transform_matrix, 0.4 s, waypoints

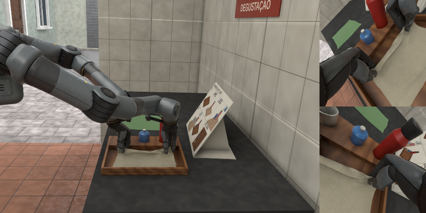R 675 -173 36, -11 -18 -98, 63 75 -20, 0, tips 17 35 123, 24 48 124, 6 47 124, -13 48 121. L 509 -82 35, -10 -19 -98, -78 -59 20, 0, tips 17 -40 121, 24 -54 124, 6 -52 123, -13 -49 121. Base. Camera 6 -1110 577, 53 80 -29, 84 -54 4
right matrix: -0.766 0.634 -0.106 0.675 0.642 0.747 -0.176 -0.173 -0.032 -0.203 -0.979 0.036; gripper: 0.000; thumb: 0.017 0.035 0.123; index: 0.024 0.048 0.124; middle: 0.006 0.047 0.124; ring: -0.013 0.048 0.121
left matrix: 0.618 -0.780 -0.101 0.509 -0.782 -0.595 -0.189 -0.082 0.088 0.195 -0.977 0.035; gripper: 0.000; thumb: 0.017 -0.040 0.121; index: 0.024 -0.054 0.124; middle: 0.006 -0.052 0.123; ring: -0.013 -0.049 0.121
base: 0.000 0.000 0.000

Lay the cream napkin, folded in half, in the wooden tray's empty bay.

right matrix: -0.766 0.634 -0.103 0.674 0.642 0.747 -0.174 -0.174 -0.034 -0.200 -0.979 0.036; thumb: 0.019 0.049 0.119; index: 0.023 0.038 0.120; middle: 0.006 0.043 0.123
left matrix: 0.617 -0.781 -0.098 0.508 -0.782 -0.595 -0.187 -0.084 0.088 0.192 -0.978 0.036; thumb: 0.019 -0.049 0.118; index: 0.023 -0.047 0.121; middle: 0.006 -0.050 0.123; ring: -0.013 -0.050 0.121
base: 0.000 0.000 -0.001
